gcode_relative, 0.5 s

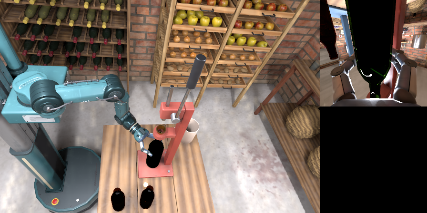R 578 -177 181, 69 -69 -21, 71 70 0, 62, tips 0 -39 122, 10 37 123, -10 37 123. Camera 434 -616 1091, 17 60 -78, 99 -10 13

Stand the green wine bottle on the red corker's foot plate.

G91 G1 X0.6 Y0.8 Z-7.7 A0.0 B0.0 C0.0 S47.2
